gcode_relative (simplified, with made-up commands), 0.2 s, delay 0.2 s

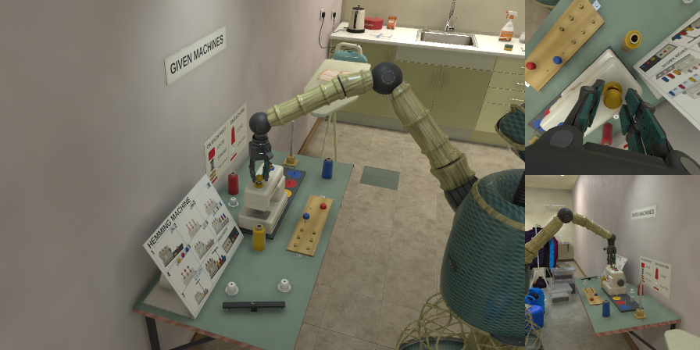R 812 -466 1014, 1 0 -100, 99 16 1, 37. Base. Camera 921 979 1933, -7 -84 -54, -100 7 2

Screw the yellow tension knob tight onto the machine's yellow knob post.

G91 G1 X0.0 Y-0.2 Z0.0 A0.0 B0.1 C-1.0 S0.0
